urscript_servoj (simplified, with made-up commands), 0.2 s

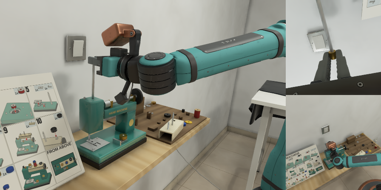R joints -59 -11 117 -100 59 108, 529 403 308, 100 1 0, -1 100 0, 13. Base. Camera -19 846 405, 61 -75 -27, -76 -65 7
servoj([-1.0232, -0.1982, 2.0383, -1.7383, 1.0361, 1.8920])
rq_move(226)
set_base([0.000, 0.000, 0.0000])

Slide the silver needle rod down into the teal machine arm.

servoj([-1.0229, -0.1900, 2.0730, -1.7638, 1.0437, 1.9410])
rq_move(238)
set_base([0.000, 0.000, -0.0001])
